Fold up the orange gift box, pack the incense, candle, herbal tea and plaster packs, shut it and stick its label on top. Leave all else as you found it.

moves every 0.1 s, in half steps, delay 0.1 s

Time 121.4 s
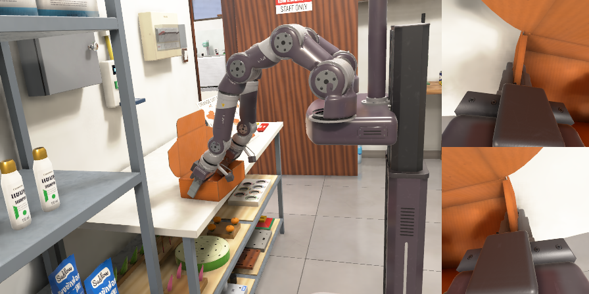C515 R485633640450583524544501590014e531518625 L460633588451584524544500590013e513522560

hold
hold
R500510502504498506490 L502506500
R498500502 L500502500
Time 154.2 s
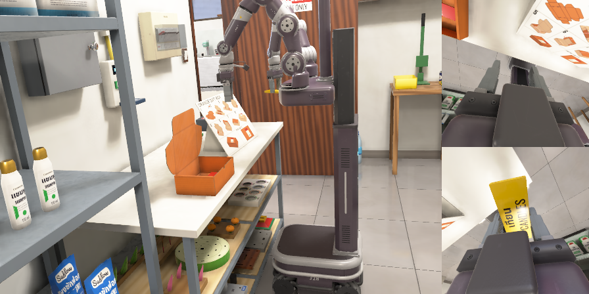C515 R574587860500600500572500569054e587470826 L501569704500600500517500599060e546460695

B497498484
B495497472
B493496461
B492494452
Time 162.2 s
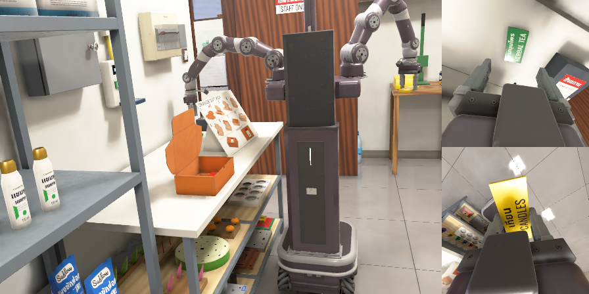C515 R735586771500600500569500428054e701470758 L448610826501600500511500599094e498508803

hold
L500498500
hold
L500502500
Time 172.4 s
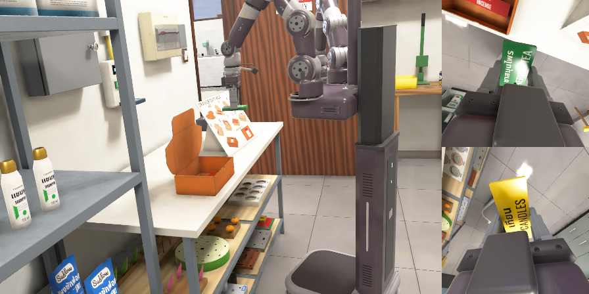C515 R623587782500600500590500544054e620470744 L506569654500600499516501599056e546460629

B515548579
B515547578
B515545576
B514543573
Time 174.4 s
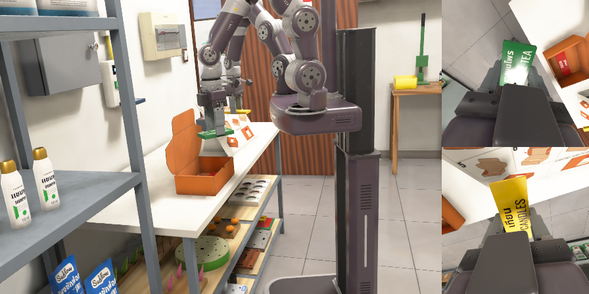C515 R507587721501600499545500589054e530471693 L488569551500600499456501590056e534460557

R464520409494456496500
R471520395492450494500
R481518389492448494500
R489518388492446494500
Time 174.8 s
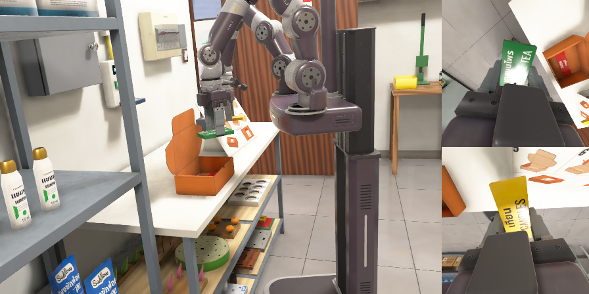C515 R499592703506600496515503599054e521472686 L487569551500600499456501590056e534460557

R495518388492444494500
R497518390492442494500
R497518390494442496500
R493520390494440498500
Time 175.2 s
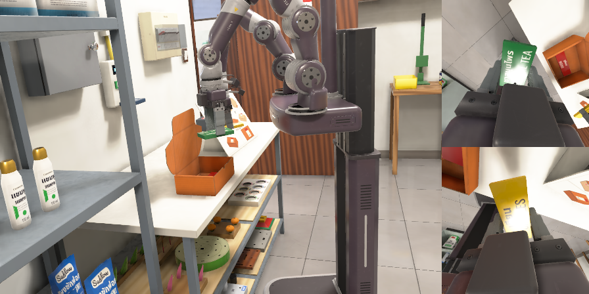C515 R497596682512599496479507598054e512474673 L487569551500600499456501590056e534460557

R489520392494438500500
R485520395496438502500
R479522395496440504500
R469522397494444508500
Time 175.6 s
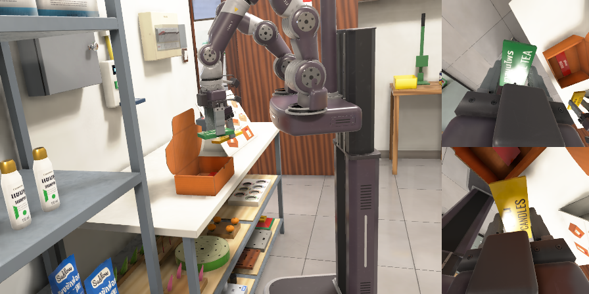C515 R495601655515599501433509574054e506478655 L487569551500600499456501590056e534460557

R460524400493448512500
R448524406491454516500
R440524413491460520500
R447518434495476514500
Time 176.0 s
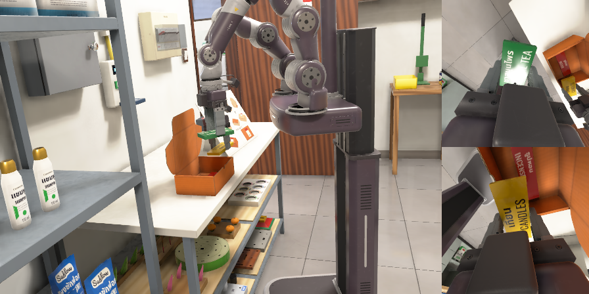C515 R486607633507600502409505542054e503484638 L488569550500600499456501590056e534460557

R462512458
R479506479
R496500494498500502500
hold
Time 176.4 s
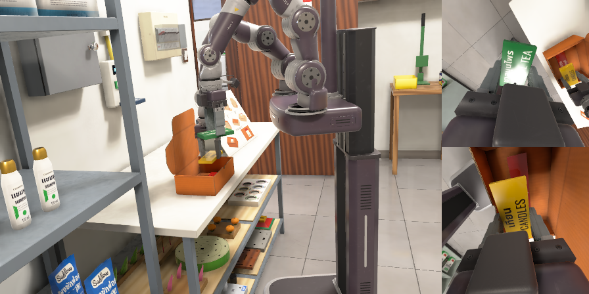C515 R477610622501600501405501532054e501488632 L487569550500600500456500590056e534460557

R502498502
hold
hold
R500498502
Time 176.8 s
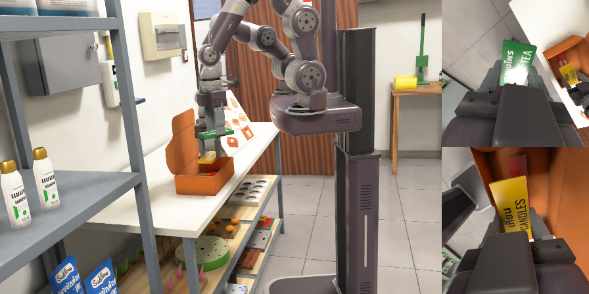C515 R477610622500600500405500532054e501488632 L488569550500600500456500590056e534460557

R500498504
hold
hold
hold
R492520504
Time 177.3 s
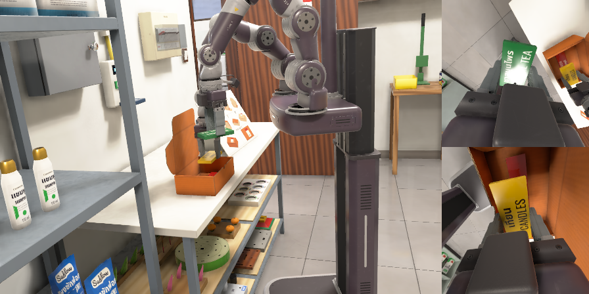C515 R477610623500600500405500532054e501488632 L488569550500600500456500590056e534460557

R482544507
R480558507
R486564505
R496562504
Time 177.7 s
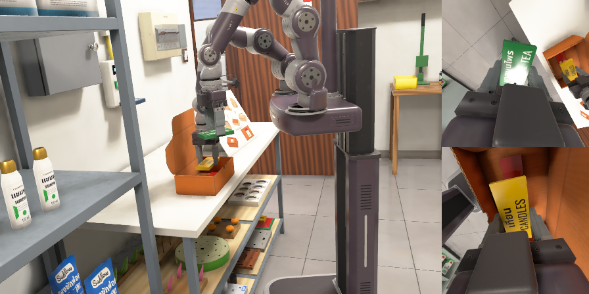C515 R474617623500600500405500532054e496496632 L488569550500600500456500590056e534460557

R500552502
R502538500
R502524500500500500517
R502510502
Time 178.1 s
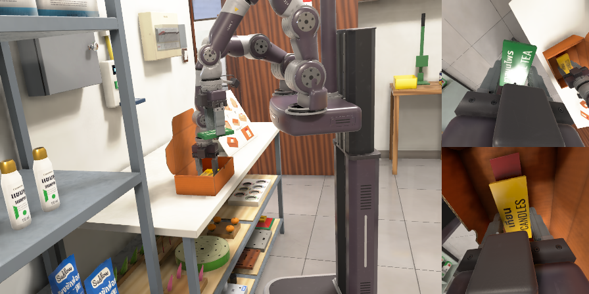C515 R473631624500600500405500532054e492507631 L488569550500600500456500590056e534460557

R502502502
hold
hold
hold
R502470500 L503508520500508498500
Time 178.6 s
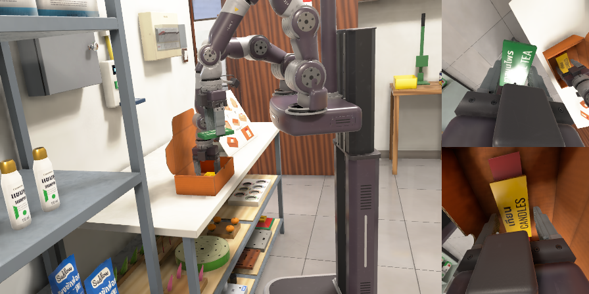C515 R473632624501600500405500532071e492508631 L488569550500600500456500590056e534460557

R502438502498500502500 L502518540500520494500
R510412504498504506500 L503526558502544492500
R520396507496510508500 L505534574504570492500
R547398518498520502500 L509536578504580492500
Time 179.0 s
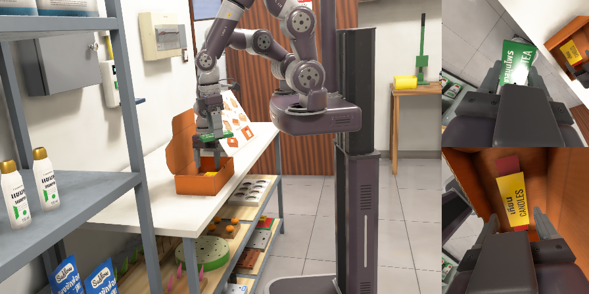C515 R474618624497600499406497534071e496497632 L487574560505600499480502598056e529462560

R569410531500530496500 L509536576504582494500
R576424547502540494500 L503536572506580494500
R571434563502548492500 L497538572506578494500
R552454584502560492500 L491540572508578496500
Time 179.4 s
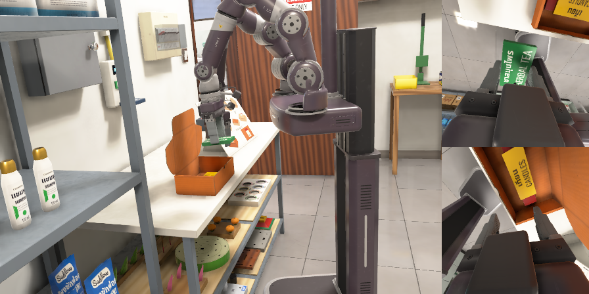C515 R488599632498600499418498557071e509478638 L488583576510599496540499592056e522467568

R533472603502572492500e515472569 L487540573508578498500
R513490614502580494500e497490576 L485542575508576500500
R499506618502582496500e486508581 L483544577508574502500
R489516619502582496500e482520583 L483542573508572504500
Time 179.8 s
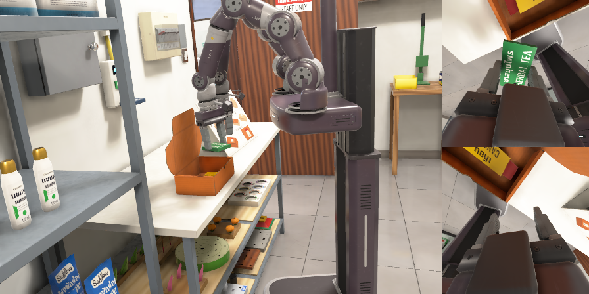C515 R492594655502600499460502591071e514471653 L485592592510599495584494554056e513474579

R485522619504580498500e482528583 L485538569508572504500
R487526619504578500500e484532583 L483540571508570504500
R493528618504578500500e490532583 L481542575508570506500
R501524618506578502500e502528580 L481542577508566508500
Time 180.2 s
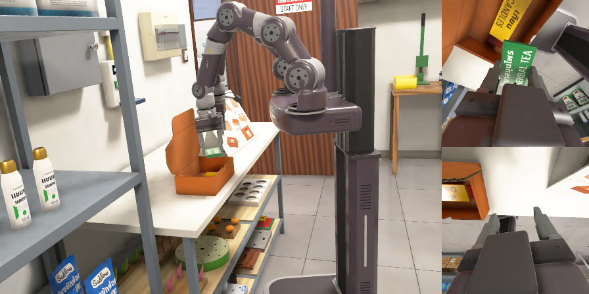C515 R489600681502600497519502598071e510476672 L481602608506600496600495503056e509484590

R513520612506576504500e511524576 L481540573508558510500
R518514589504548504500 L486530557506534506500
R519508559504516500500 L492520536504512504500
R513502529 L495510516
